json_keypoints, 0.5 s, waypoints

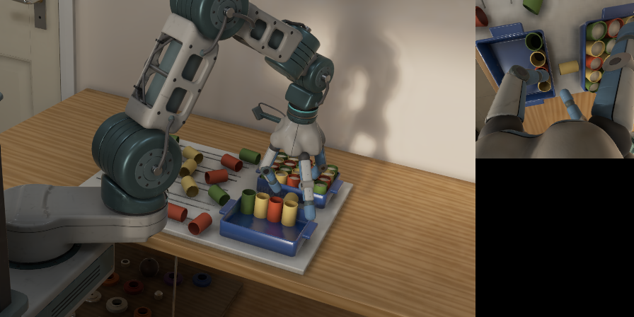R 492 -315 96, 10 4 -99, 58 -81 2, 37, tips 0 -28 158, 124 0 139, 0 28 158, -124 0 138. Base. Camera -736 -620 764, 85 29 -44, 37 -93 9
{"arm": {"points": [480.3, -320.3, 215.3, 475.2, -291.7, 95.4, 508.4, -338.2, 96.5], "thumb": [0.0, -28.0, 157.5], "index": [123.5, 0.0, 138.6], "middle": [0.0, 28.1, 157.6], "ring": [-123.9, 0.0, 138.3]}, "base": [0.0, 0.0, 0.000]}

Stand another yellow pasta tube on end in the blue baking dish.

{"arm": {"points": [510.6, -309.0, 195.1, 532.1, -279.1, 77.3, 534.3, -336.7, 77.2], "thumb": [0.0, -28.5, 157.5], "index": [123.6, 0.0, 138.2], "middle": [0.0, 28.5, 157.6], "ring": [-124.2, 0.0, 138.0]}}
